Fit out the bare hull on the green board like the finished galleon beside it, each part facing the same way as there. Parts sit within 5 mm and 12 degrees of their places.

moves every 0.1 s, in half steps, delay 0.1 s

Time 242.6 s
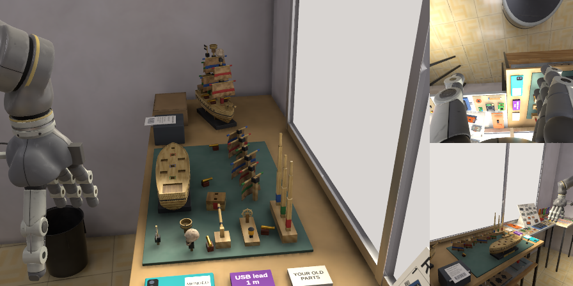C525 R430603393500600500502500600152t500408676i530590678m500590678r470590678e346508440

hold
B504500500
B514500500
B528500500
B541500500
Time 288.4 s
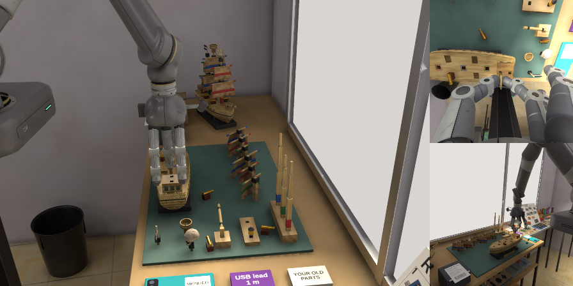C525 R465623487501600496509496400002t500485675i530595676m500510677r470594676e406481522

R501512497
R501510497
R500508500
R500508500
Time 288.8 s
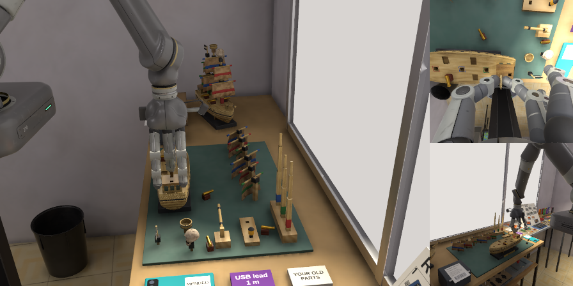C525 R465625487501600496509496400002t500485675i530595676m500510677r470594676e408482522

hold
hold
hold
R498504501
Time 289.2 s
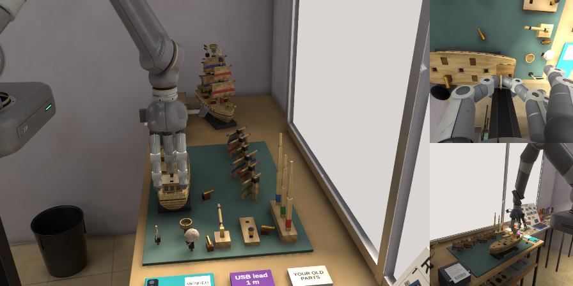C525 R465626487500600496509496400002t500485675i530595676m500510677r470594676e408483522

R500508500
R500508500
R500508500
hold
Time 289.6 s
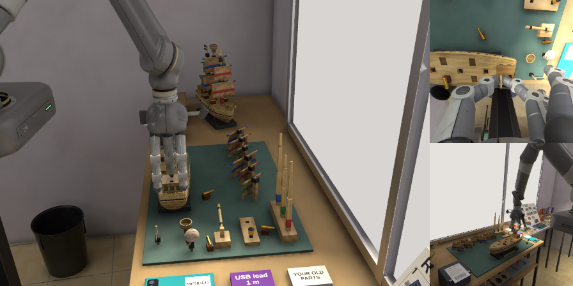C525 R465627487500600496509496400002t500485675i530595676m500510677r470594676e409483523

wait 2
Rt500512495i500499500m500481491
Rt500504498i500499500m500493497
Rt500499500i500501500m500501500
Rt500498500i500501500m500502500
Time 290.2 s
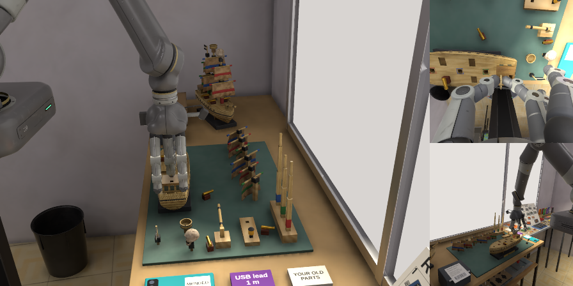C525 R465628487501600496509496400003t500485675i530594676m500511678r470594676e409484523

Rt500497500m500503500
Rt500496500m500503500
Rt500495500i500514492m500506500r500513493
Rt500497500i500519489r500522488
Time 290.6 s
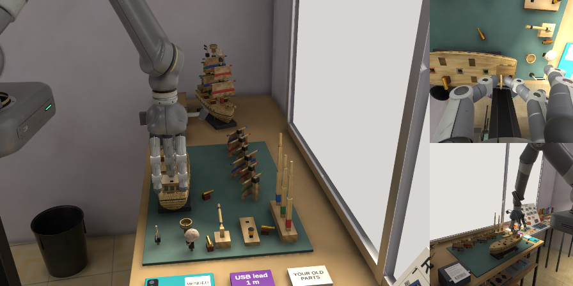C525 R465628487501600496509496400009t500482675i530596676m500514678r470594676e409484523

Ri500520488
Ri500517488r500513492
Ri500511491r500511492
Ri500507494r500509493
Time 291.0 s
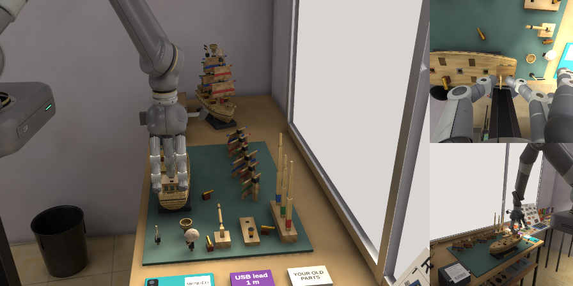C525 R465628487501600496509496400016t500479675i530617663m500519678r470615664e409484523

hold
Ri500502498
hold
R500498500r500501499
R500484500
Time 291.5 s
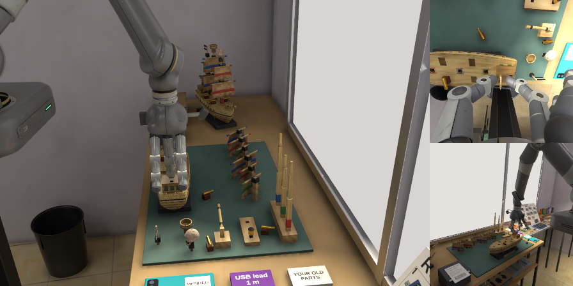C525 R465628487501600496509496400017t500479675i530624657m500519678r470624658e409484523

R500468500
R499450498500496500500
R503442497500488500500t500495500m500505500
R518448491500476500500
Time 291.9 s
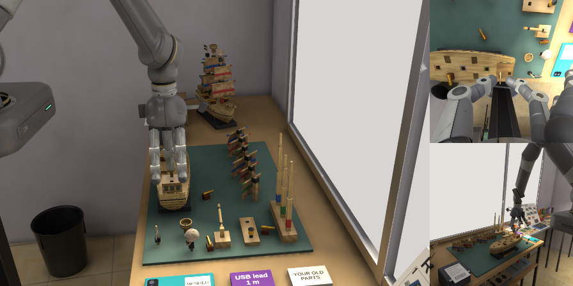C525 R465620487501600496511496401017t500479675i530624657m500519678r470625657e403477519

R535460484500462500500t500495500
R556478474498448501500
R573494468498440501500m500501500
R585508466498438501500
